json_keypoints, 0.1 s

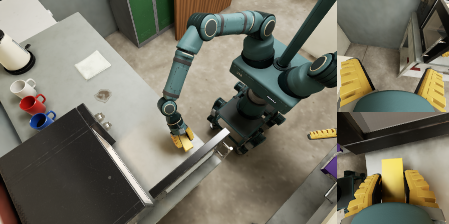R 669 -25 61, 5 64 -76, 100 -8 0, 38. L 408 349 294, 82 0 -57, 0 -100 0, 87. Camera 869 169 950, -24 -36 -90, -77 64 -5
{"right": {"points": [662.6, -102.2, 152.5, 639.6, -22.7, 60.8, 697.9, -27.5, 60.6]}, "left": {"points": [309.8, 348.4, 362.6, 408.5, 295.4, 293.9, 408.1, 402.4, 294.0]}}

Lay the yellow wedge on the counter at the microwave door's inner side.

{"right": {"points": [672.7, -81.3, 146.3, 642.8, -5.5, 54.7, 693.2, -2.7, 54.4]}, "left": {"points": [309.8, 348.7, 362.5, 408.5, 295.6, 293.8, 408.1, 402.6, 294.0]}}
